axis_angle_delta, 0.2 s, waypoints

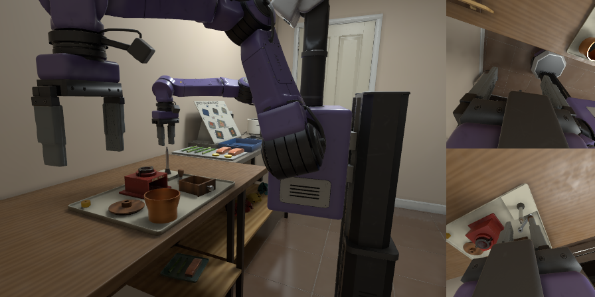R 590 -144 150, -1 0 -100, -37 -93 0, 36. L 327 487 251, 0 0 -100, 0 -100 0, 94. Base. Camera 20 779 324, 33 -92 -18, -94 -34 1

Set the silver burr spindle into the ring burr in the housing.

right position: -0.1 -0.1 -2.0
left position: 0.0 0.0 0.0
base: 0.0 0.0 0.0
